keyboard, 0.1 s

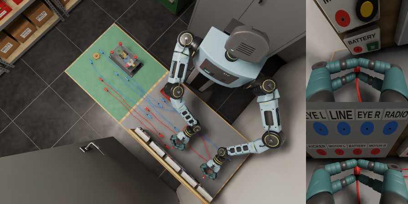R 142 1287 -123, -60 47 -65, -73 0 68, 0, tips 19 -7 109, 19 7 108, -19 10 109, -19 -11 109. L 353 1294 -318, -48 45 -75, -69 34 64, 0, tips 19 7 106, 19 -5 103, -19 -10 110, -19 10 110. Base. Camera 2213, 0 99 15, 100 0 0

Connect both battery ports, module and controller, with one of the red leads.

R> a1 f1 s2 L> a1 s2 z2 middle 0 -1 0 ring 0 1 0
